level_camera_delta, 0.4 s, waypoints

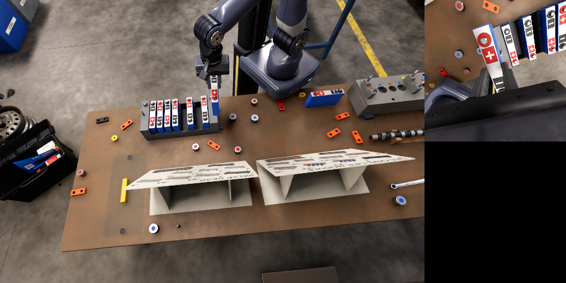R -34 632 548, 1 100 0, -100 1 -2, 26. Base. Camera 1756, -6 90 44, 100 7 0

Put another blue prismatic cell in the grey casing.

R418529512500494501474 B500500500
